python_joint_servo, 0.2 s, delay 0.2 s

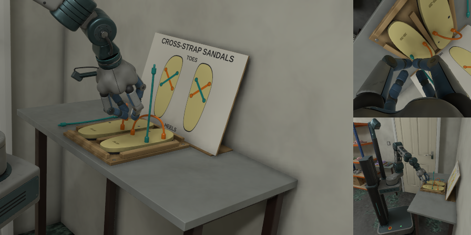R joints -51 114 6 121 -24 29 -16, 456 -166 132, 48 -14 -87, 74 -46 48, 21, tips 0 -13 157, 14 0 157, 0 26 158, -26 0 157. Torso joints 530. Base. Camera -614 -606 490, 92 26 -30, 30 -95 10
arm.servo_j([-0.897, 1.994, 0.105, 2.111, -0.427, 0.511, -0.287])
arm.gripper.move(0.021)
arm.move_thumb(0.000, -0.013, 0.157)
arm.move_index(0.014, 0.000, 0.157)
arm.move_middle(0.000, 0.026, 0.158)
arm.move_ring(-0.026, 0.000, 0.157)
torso.move(0.530)
base.move(0.000, 0.000, 0.000)

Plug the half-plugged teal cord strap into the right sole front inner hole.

arm.servo_j([-0.813, 2.101, 0.075, 2.127, -0.668, 0.510, 0.279])
arm.gripper.move(0.020)
arm.move_middle(0.000, 0.026, 0.157)
